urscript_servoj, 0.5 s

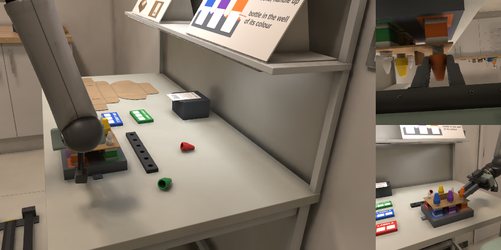R joints 15 22 -4 142 64 70 16, 336 94 96, 0 88 -47, -100 -1 0, 25. Torso joints 466. Base. Camera 292 -695 465, 37 84 -39, 92 -38 5
servoj([0.2607, 0.3754, -0.0784, 2.4755, 1.1195, 1.2156, 0.2796])
rq_move(198)
set_torso([0.466])
set_base([0.000, 0.000, 0.0000])

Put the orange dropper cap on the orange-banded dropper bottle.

servoj([0.2608, 0.3797, -0.0787, 2.4823, 1.1285, 1.2040, 0.2690])
rq_move(170)
